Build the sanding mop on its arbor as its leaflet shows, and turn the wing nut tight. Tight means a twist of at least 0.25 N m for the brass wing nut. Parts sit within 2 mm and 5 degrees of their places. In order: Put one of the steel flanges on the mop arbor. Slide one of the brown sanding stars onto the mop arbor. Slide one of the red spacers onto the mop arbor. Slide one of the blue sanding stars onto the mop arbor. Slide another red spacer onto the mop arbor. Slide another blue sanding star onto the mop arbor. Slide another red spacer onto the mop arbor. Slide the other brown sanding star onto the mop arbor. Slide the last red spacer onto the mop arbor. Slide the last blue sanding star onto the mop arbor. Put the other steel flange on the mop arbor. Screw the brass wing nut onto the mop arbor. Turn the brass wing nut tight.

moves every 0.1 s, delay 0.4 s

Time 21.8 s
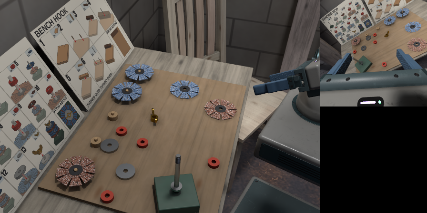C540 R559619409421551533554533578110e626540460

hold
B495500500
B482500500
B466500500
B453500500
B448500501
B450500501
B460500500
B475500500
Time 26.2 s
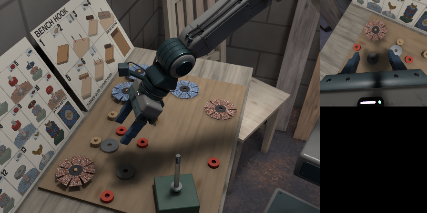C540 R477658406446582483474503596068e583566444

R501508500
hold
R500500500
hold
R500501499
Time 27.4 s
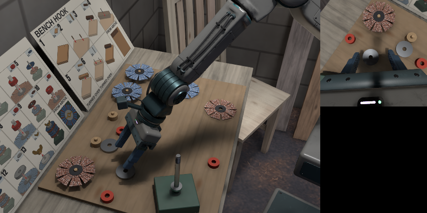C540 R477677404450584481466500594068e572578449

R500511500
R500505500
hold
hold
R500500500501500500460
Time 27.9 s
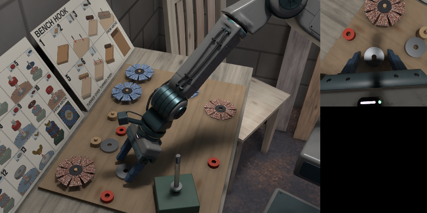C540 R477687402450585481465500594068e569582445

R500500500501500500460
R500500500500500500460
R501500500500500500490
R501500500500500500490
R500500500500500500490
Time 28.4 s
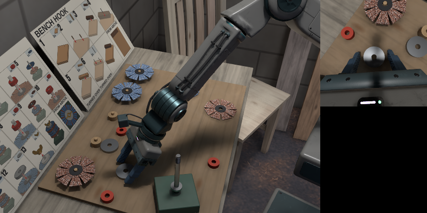C540 R477689402450585482465500594051e568583444

hold
hold
hold
hold
R500493500
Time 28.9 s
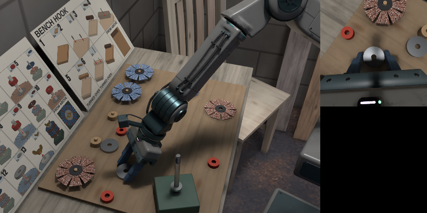C540 R477689402450585482465500594051e568583444

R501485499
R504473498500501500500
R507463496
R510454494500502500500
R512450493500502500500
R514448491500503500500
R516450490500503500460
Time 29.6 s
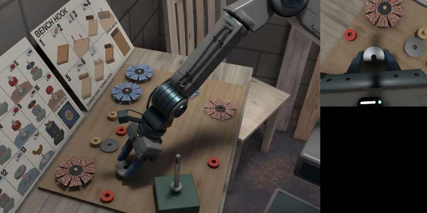C540 R478683401450585482466500594051e571580445

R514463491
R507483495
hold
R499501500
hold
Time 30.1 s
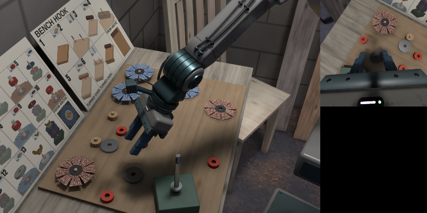C540 R485657397449584484470500595040e583566445

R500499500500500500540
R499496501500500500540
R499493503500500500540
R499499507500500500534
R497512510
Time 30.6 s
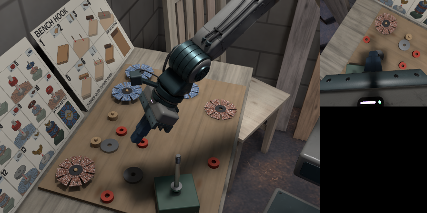C540 R486652396449585484470500595000e585564445

R497529508
R498540505
R500542501
R500537501
R500526501500500500500
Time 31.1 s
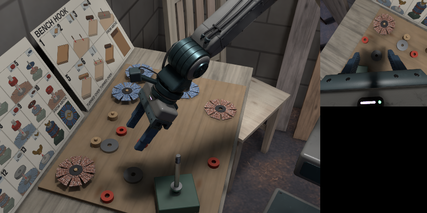C540 R486653398449585484470500595068e585564447

R501517500
R501509500
hold
hold
hold
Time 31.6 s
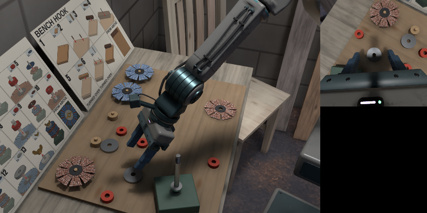C540 R485672400449585484470500595068e578570443

R498504498
R496509498
R495516498
R495519498
R496521499
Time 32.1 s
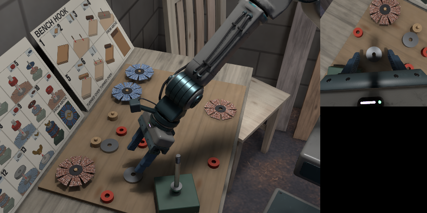C540 R485675400449585484470500596068e577571442

R498520499
R500517500
R500512500
R500506500
hold
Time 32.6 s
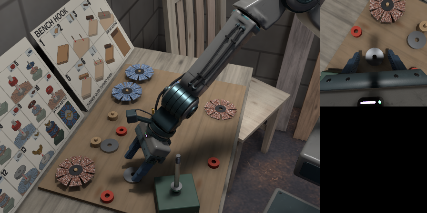C540 R483683399449585484470500596068e573576439

hold
R501500500500500500460
R500500500500500500460
R500500500500500500460
R500500500500500500490
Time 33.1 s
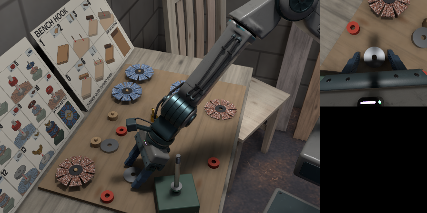C540 R483688399449585484470500596068e571579437

R500500500500500500490
R500500500500500500490
hold
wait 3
R500500500500500500515
R500500500500500500510
